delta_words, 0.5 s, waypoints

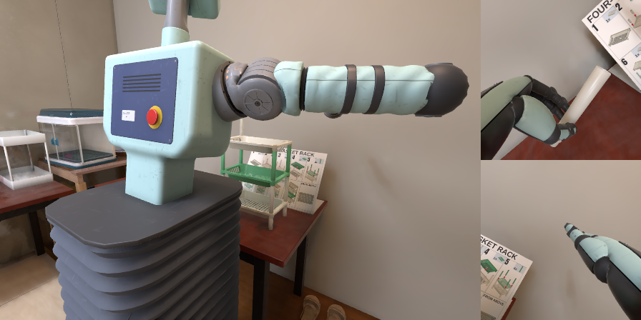R 324 87 873, 0 86 52, 61 -41 68, 25, tips 47 87 63, 23 121 81, 4 129 85. L -185 238 1237, 14 99 4, -52 10 -85, 12, tips 12 -25 104, 20 -50 105, 5 -50 105. Base. Camera 1109, 0 24 97, 100 -2 0

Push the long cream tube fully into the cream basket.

R left 65 up 42 away 81 tipnear 4 ccw 11 tipright 12 open 1t500500499i500501499 L right 82 up 84 near 13 tipnear 6 ccw 3 tipright 10 close 12t502486496i499506498m500506498 B500500500
